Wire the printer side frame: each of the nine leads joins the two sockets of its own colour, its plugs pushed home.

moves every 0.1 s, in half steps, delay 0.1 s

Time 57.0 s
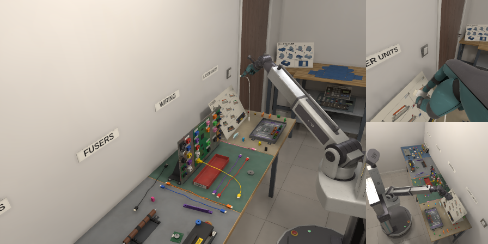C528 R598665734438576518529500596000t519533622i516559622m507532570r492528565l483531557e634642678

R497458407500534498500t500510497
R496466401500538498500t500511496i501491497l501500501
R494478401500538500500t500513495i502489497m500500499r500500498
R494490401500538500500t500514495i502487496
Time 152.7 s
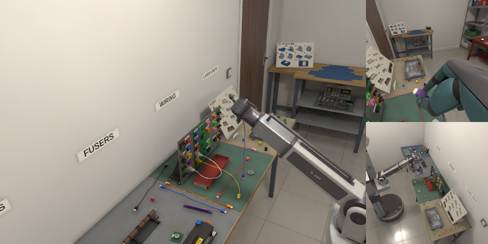C528 R568673586472576558590500543000t519535623i516562622m507533572r492530565l483531558e576649530

R501516518m500500499
R499514518m500500498l501500500
R499514516
R499516518
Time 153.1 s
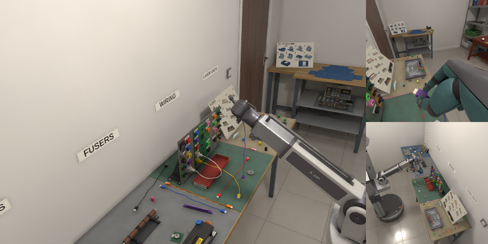C528 R568676590472576558590500543000t518535623i516561622m507533571r492529565l483531558e576651532

R495516527r500499498
R490516536
R487514543
R484512548
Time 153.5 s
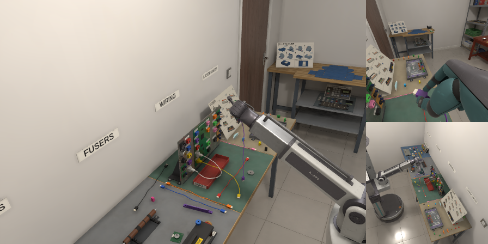C528 R567680597472576558590500543000t518535623i516561622m507533571r492529564l483530557e574655539

R481514552500498500500
R480520558
R478528567t500512496i501490498l500501500
R472538568t501514495i502488497
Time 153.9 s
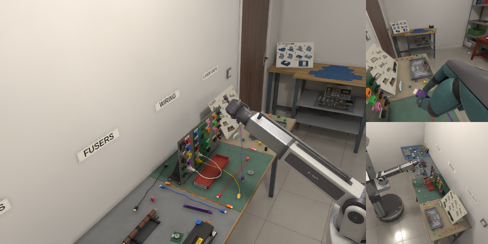C528 R563683608472577558590500543000t518535623i516561622m507533571r492529564l483530557e571657548

R457552544500494500500t501516494i502486496
R446566516500486500500t501518493i502484495
R440572480500482500500t501520492i503482494
R437570456500480500500t502521491i504480493
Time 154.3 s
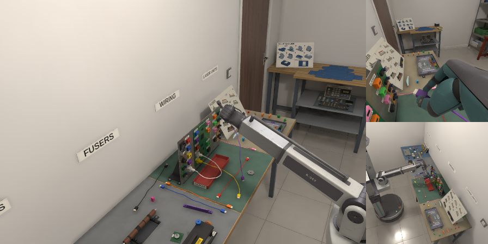C528 R552698614468577555586500551000t518536623i516561622m507533571r492529564l483531557e564669554

R436568447500478500500
R436570447500478500500
R438570448500478500500i501479493
R438570448498478500500
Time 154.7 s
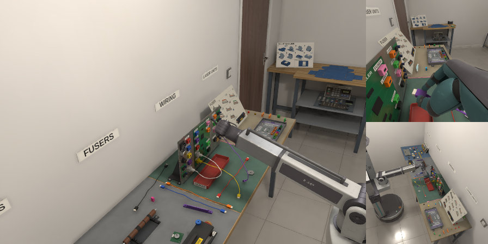C528 R538713603460577550577499564000t519536622i519561622m507533570r492529564l483531557e558683544

R436570449498478500500
R436570449500478500500
R436568449500478502500
R438568450498478502500
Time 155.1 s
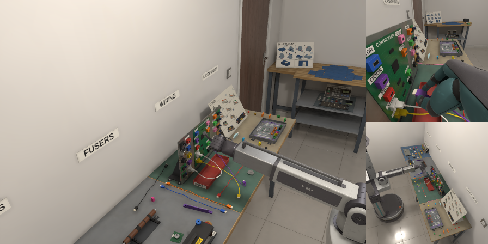C528 R524728591452576543566499575000t519536622i518561622m507533570r492529564l483531557e553696534

R439568452498478500500
R439564456498480500500
R443548476500486500500t503521492m500500499
R447532499500492500500
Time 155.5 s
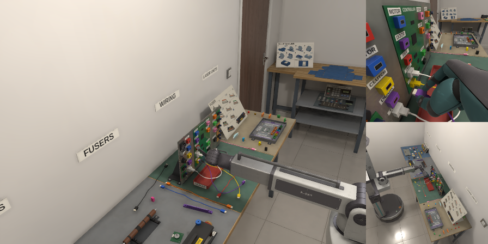C528 R512741582447576536556500583000t519536623i518561622m507533570r492529564l483531557e548705529

R461516511t503518493i501482494
R474506513498498500500t501511496i499489497l501500500
R487502508t499509497i499491498
hold
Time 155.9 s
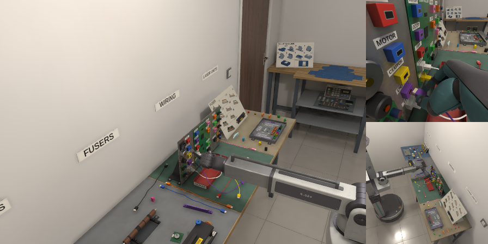C528 R504744584446577534554500584000t520536623i516562622m507533570r492528564l483531556e541708530

hold
Rt499510496
hold
R500500502500498500500
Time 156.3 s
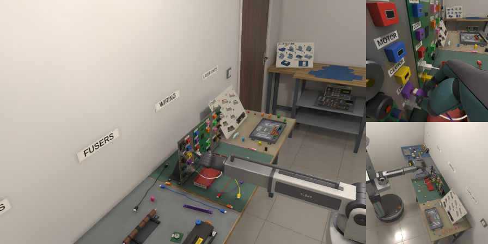C528 R504744584446577534554500584000t520535623i516561622m507533570r492528564l483531556e541708531

R499500504502490500500
R499500504502484498500
R499500506502478498500
R497500507504476499500
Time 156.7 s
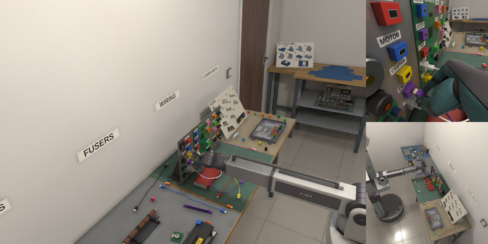C528 R504744585443577529544499590000t519535623i516561622m507533570r492528564l483531556e545709532

R495500505t499512496i501490498
R495500505500496500500t499511496i501492498
hold
R496500503
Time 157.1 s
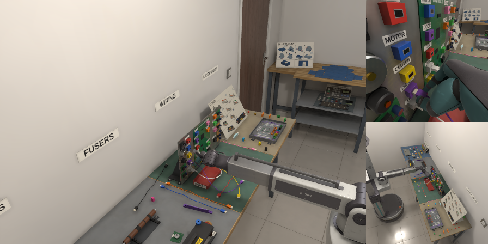C528 R503744585441577526538498592000t519535623i516561622m507533570r492528564l483531556e546709533

R496498503501500496500
R496498501501498494500
R496500503500494498500
R499502504497492507500
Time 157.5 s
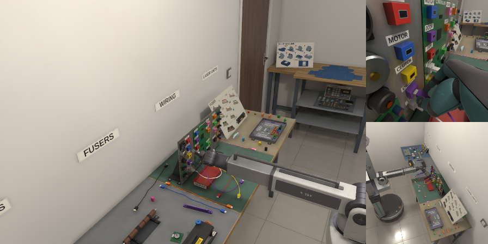C528 R502743586443578525536496593000t518535623i516561622m507533570r492528564l483531556e546708534

R500504502497498515500t501512496i501490498
R500504500499506516500t502514495i502488497l501500501
R496502499500512510500t501511497i501491498
R496500499500510500500t501513495i501489497
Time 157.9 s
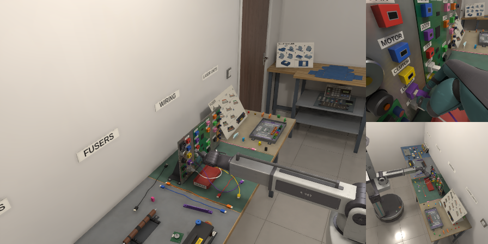C528 R503744586436573525538501593000t518535623i516561622m507533570r492528564l483531556e548710534

R496498501502502489500t502515495i502487497
R494498503503494485500t502517494i502485496
R496500503503494491500t502518493i503482495
R498502502500498502500t502520491i503481494
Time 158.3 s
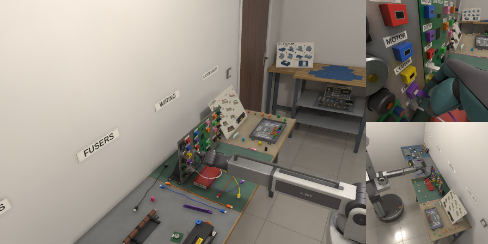C528 R502743586441576527538497592000t518536623i516561622m507533570r492528564l483531556e546709533

R498502502499500506500t502522491i503480494
hold
Ri503481494
hold
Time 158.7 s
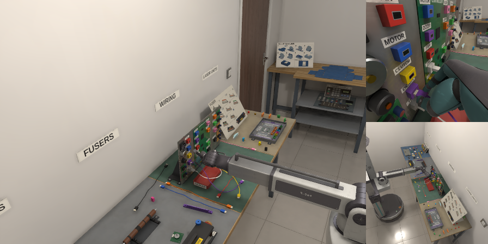C528 R502744586439575526538498592000t519536623i516560622m507533570r492528564l483531556e547710533

hold
R496500501506510497500
R498500500509518496500
R498500498512518500500
R496504499513512506500
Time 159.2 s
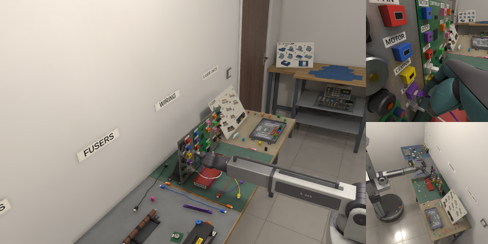C528 R502743586442575533544495590000t518536623i516561622m507533570r492528564l483531556e544710531

R499504504505500505500
R499502508494488503500
R497498509487492498500
R495496505486502492500
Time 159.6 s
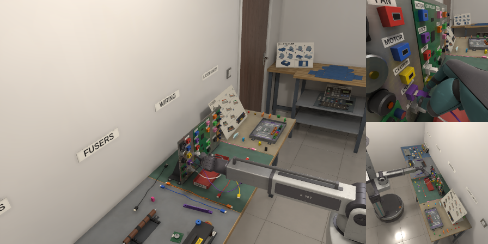C528 R502744586440572534544495590000t518536623i516561622m507533570r492528564l483531556e545711532

R492498501496508491500
R494502499507508495500
R496504501509502503500
R497504505503496506500
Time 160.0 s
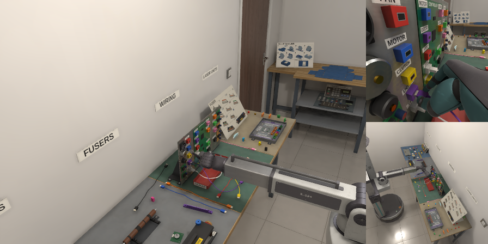C528 R502743585444575536548493588000t518536623i516561622m507533570r492528564l483531556e542711531

R499502504501496504500
Rt504521491
hold
hold
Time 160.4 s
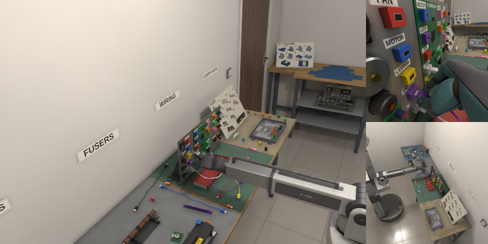C528 R502743586442573535546494589000t518536623i516561622m507533570r492528564l483531556e543711531

R496506503504502511500
R498508500510506523500
R498508500514506524500
R498506500514502522500
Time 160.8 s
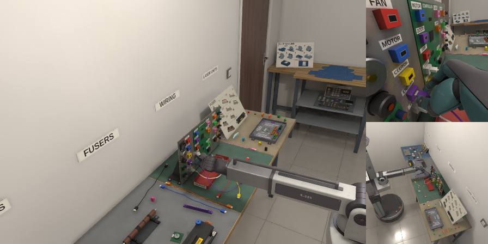C528 R502744585437567539548495587000t519536623i516561622m507533570r492528564l483531556e545714529

R498506500514500520500
R498506502514500520500
R498506502513500518500
R498506502511502516500
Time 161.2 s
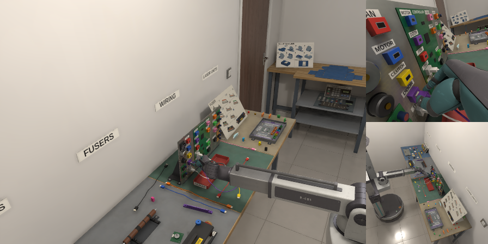C528 R502744586427550547550493586000t520536623i516561622m507533570r492528564l483531556e549723526

R496504501513506514500
R494506499512508510500
R494504503505498505500
R497500507496488501500
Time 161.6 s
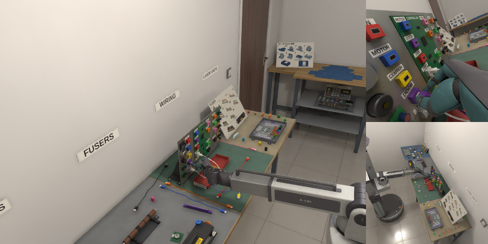C528 R502745585425540553554491584000t521536623i516561622m507533570r492528564l483531556e548728525

R497498505487498498500t499521491
R492498503483512497500
R492500503487508496500
R495502505498494498500
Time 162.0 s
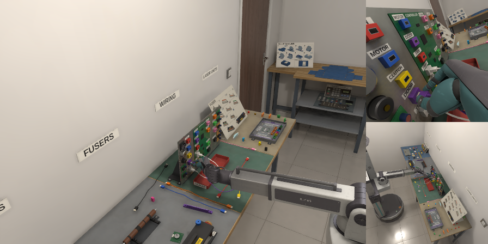C528 R501744586426545550555498584000t519536623i516561622m507533570r492528564l483531556e547723526

R497504507511486502500
R497508507515488505500
R494506503505502503500
R492502499492516501500
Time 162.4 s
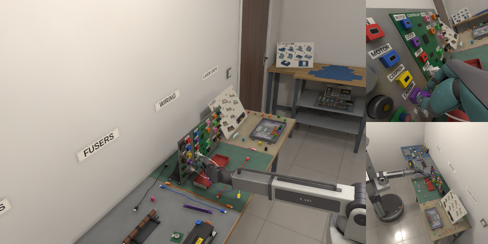C528 R502745586422540547549493587000t519536623i516561622m507533570r492528564l483531556e550727526

R492500501494508499500
R495500505499496496500
R495502505501494496500
hold
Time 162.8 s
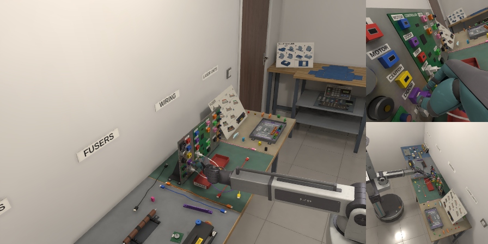C528 R501744586424542549552495585000t519536623i516561622m507533570r492528564l483531556e549725526

hold
R492506501509508503500
R490506502515512505500
R491504504509502504500
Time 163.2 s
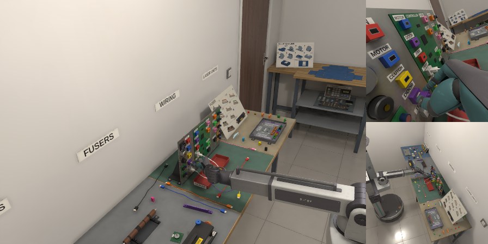C528 R501744586424541551554493584000t519536623i516561622m507533570r492528564l483531556e548727525

R491502508498490502500t499524490i503480494
R491502508487500498500
R489500504483512495500
R489502506489506496500
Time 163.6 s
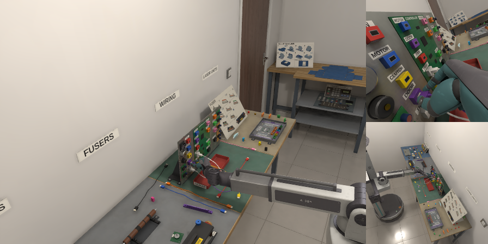C528 R501744586425541552556496583000t517536623i516561622m507533570r492528564l483531556e546725525

R491504508498492498500
R494508509509486503500
R494510509514488508500
R491506506505502505500
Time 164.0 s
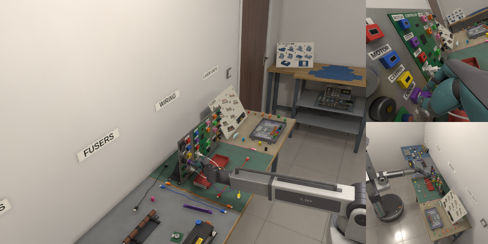C528 R501744586423539550552495585000t517536623i516561622m507533570r492528564l483531556e549728526

R487504504492516501500
R487502504493508497500
R491502506499496496500
R491504508501494496500
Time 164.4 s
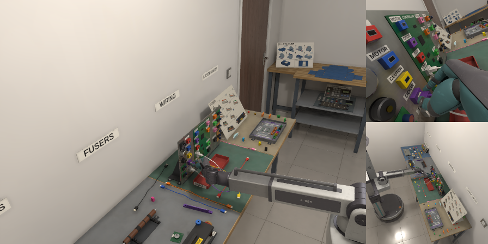C528 R501744586425540552556497583000t516536623i516561622m507533570r492528564l483531556e547726525

R491504508500496498500
hold
hold
R493502505
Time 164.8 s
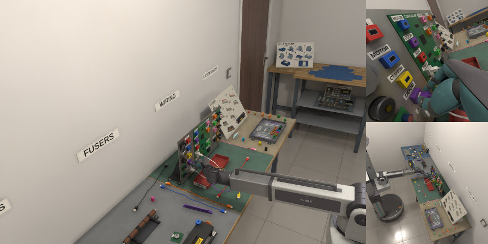C528 R501744586424540551554496584000t516536623i516561622m507533570r492528564l483531556e547726525

R495500505t501519493i503484496
Rt500506498i501495499
R494502503t500500499i500501500r500500499l501500500
Rt500500499r500500499l500500499
Rt500500499i500501500r499500500l500500501
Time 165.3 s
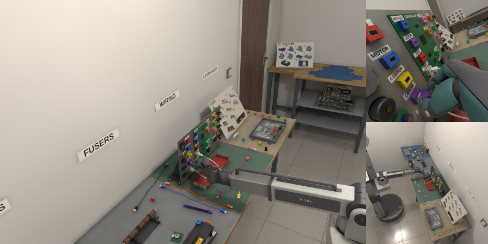C528 R501744586424540551554496584000t516534623i516562622m507533570r492528564l483531556e547726525

Rt500499500r499500500l500500501
R498500502t500498500i499503500r500500501
Rt500493500i499506501m500500504r500500503l500500502
Rt499492500i499508501m500501505l500500508
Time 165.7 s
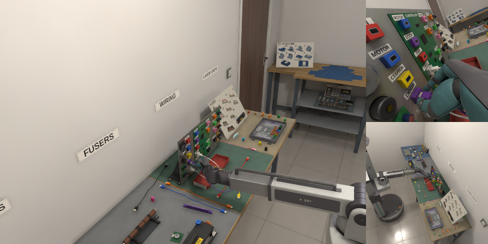C528 R500744586424540551554496584000t516533623i516563622m507533570r492528564l482531557e547726526

Rt499495499i499505500m500502511r499501508l500500506
Ri500501500m500501506l500501508
Ri500499500m499500508r500501504
Rm499501506r500501503l500502504
